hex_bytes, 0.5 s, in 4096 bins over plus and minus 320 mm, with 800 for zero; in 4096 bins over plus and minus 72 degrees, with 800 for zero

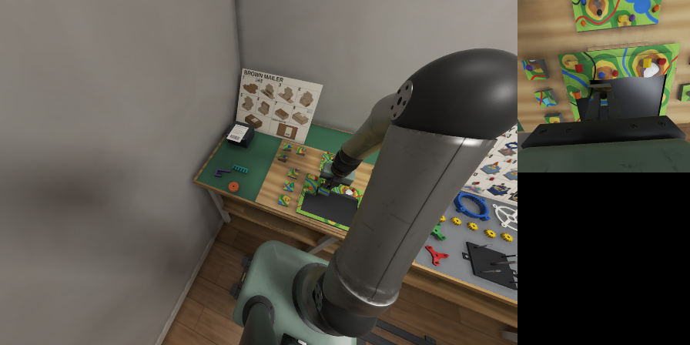R 292 640 347, 0 100 0, 93 0 -37, 12. Base. Camera 724, 0 84 55, 100 0 0

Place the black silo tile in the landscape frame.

800804832800800800FFF800800800
